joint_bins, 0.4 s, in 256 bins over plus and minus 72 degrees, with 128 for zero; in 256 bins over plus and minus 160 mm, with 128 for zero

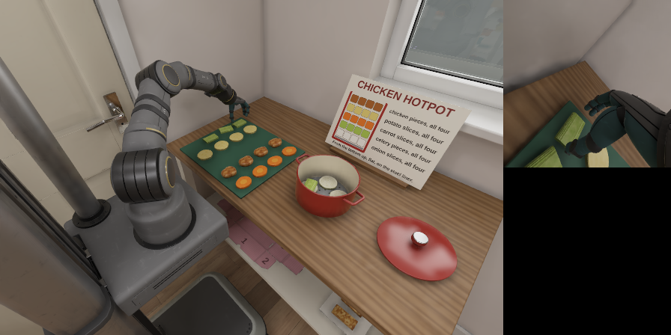R joints -53 64 -31 62 5 28 41, 584 329 45, 0 0 -100, 100 3 0, 61, tips 13 3 105, 18 77 106, 3 75 105. Torso joints 572. Base. Camera -33 -431 625, 49 56 -67, 72 -69 -4

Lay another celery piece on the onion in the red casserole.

128 132 128 126 128 126 130 197 128 126 128 128 127 127 128 129 128 128 128 128 128
